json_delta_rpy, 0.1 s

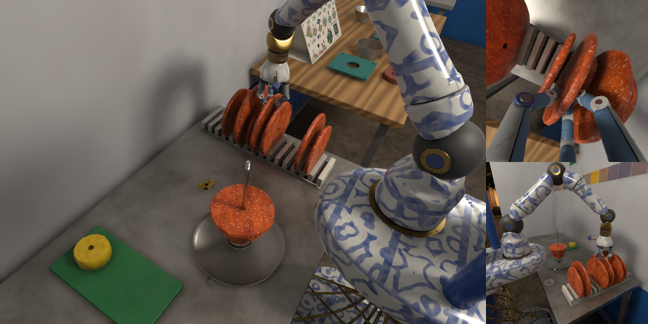R 509 -219 194, 0 0 -100, 100 -1 0, 5, tips 0 -16 146, 5 5 145, -6 5 144. Base. Camera 173 558 767, 33 -62 -71, -85 -53 7

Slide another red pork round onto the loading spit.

{"arm": {"grip": 0.12}}
